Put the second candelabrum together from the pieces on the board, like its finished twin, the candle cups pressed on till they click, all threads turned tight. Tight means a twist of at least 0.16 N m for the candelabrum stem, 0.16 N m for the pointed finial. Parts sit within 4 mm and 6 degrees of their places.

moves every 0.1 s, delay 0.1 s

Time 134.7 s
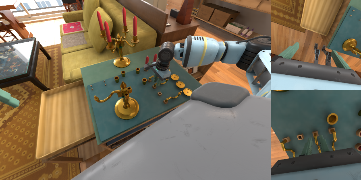C554 R532622349494600497455500590025e605550322 L408559272500600501584499554110e376529206 E468554

R500503500
hold
R500500500500500500475
R500500500
hold
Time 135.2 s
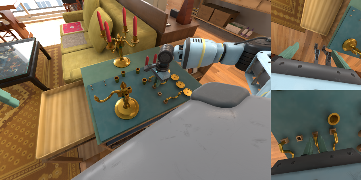C554 R532624349494600497456500590010e605551322 L408559272500600501584499554110e376529206 E468554

hold
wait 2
R500490500
R500478500
R499465499
R498458498499502500500
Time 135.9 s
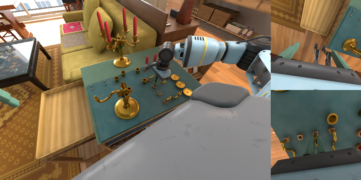C554 R532620349493600497456500590009e606550321 L408559272500600501584499554110e376529206 E468554

R495452496499504500500e501484501
R493449494500506500500e499483502
R490448490500510499500e497486503
R487450487499513499500e491486506
R483453483499517499500
